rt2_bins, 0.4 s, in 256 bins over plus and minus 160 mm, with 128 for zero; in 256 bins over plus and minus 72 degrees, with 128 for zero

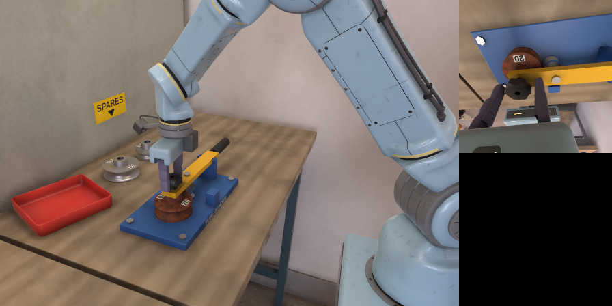R 539 -25 96, 0 0 -100, 8 -100 0, 52. Base. Camera 227 547 446, 30 -86 -42, -94 -34 4

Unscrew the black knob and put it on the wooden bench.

0 121 133 128 128 128 88 220 128 128 128
